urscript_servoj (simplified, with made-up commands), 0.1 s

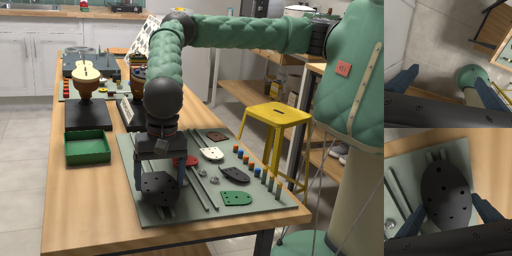R joints 92 15 -99 82 -87 81 -14, 842 94 846, 1 0 -100, 99 -17 1, 89. L joints 4 110 11 114 115 -95 26, 564 563 1156, 0 0 -100, 0 -100 0, 110. Torso joints 566. Base. Camera 1142 788 1306, -44 -81 -39, -89 45 7
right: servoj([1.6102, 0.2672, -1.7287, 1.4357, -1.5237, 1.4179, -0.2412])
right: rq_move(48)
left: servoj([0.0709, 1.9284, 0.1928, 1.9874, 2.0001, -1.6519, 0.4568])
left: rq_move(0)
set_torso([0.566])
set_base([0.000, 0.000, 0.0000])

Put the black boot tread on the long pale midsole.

right: servoj([1.6330, 0.2966, -1.7146, 1.4545, -1.5069, 1.4411, -0.2535])
right: rq_move(62)
set_base([0.000, 0.000, -0.0003])
